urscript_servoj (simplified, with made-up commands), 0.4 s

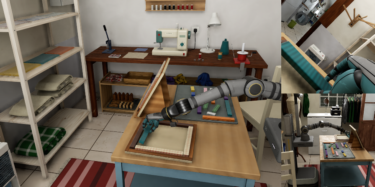R joints -11 69 8 44 118 -20 -114, 748 146 44, 37 1 -93, 93 -6 36, 10, tips 13 23 104, 13 54 105, 6 38 53. Torso joints 469. Base. Camera 539 1178 702, 21 -89 -40, -98 -21 -3
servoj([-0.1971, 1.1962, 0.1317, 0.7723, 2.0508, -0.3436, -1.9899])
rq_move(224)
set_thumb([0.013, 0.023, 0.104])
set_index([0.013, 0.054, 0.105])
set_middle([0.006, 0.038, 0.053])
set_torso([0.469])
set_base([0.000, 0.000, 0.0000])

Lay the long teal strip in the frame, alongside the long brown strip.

servoj([-0.2200, 1.2186, 0.0826, 0.7721, 2.0128, -0.3213, -1.9318])
rq_move(255)
set_thumb([0.014, 0.035, 0.101])
set_index([0.015, 0.041, 0.101])
set_base([0.000, 0.000, 0.0002])
